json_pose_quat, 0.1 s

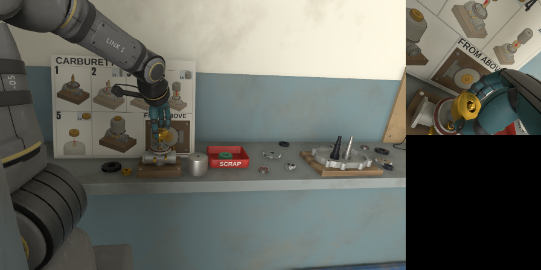R 448 -147 117, 0 0 -100, 93 -36 0, 38, tips 12 14 104, 20 64 105, 5 64 105. Base. Camera -227 -163 376, 92 -14 -36, -13 -99 6
{"arm": {"position": [0.448, -0.147, 0.117], "rotation": [0.001, 0.824, 0.567, 0.001], "gripper": 0.038, "thumb": [0.012, 0.014, 0.104], "index": [0.020, 0.064, 0.105], "middle": [0.005, 0.064, 0.105]}, "base": [0.000, 0.000, 0.000]}

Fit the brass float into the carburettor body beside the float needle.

{"arm": {"position": [0.448, -0.148, 0.104], "gripper": 0.022, "thumb": [0.014, 0.025, 0.103], "index": [0.020, 0.057, 0.104], "middle": [0.005, 0.059, 0.105]}}
